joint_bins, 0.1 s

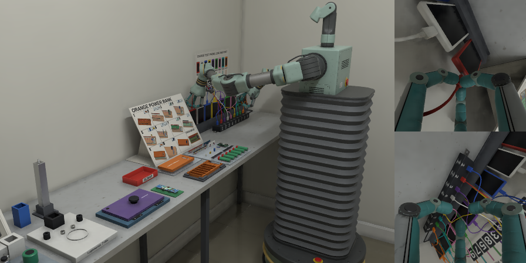R joints 67 32 -82 125 68 -118 125, 530 -104 175, 67 1 -74, 74 0 67, 30, tips 0 -23 133, 20 12 133, -20 12 133. L joints 72 13 -61 57 77 -96 67, 726 125 172, 41 -1 -91, -91 -1 -41, 6, tips 0 8 130, 11 -5 133, -12 -6 133. Torso joints 386. Base. Camera -471 1924 679, 52 -80 -29, -84 -54 0

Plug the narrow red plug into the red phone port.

128 128 128 128 128 128 128 54 128 128 128 128 128 128 128 128 128 128 128 128 128 128 129 128 12 128 128 128 128 128 128 128 128 128 128 128 128 128
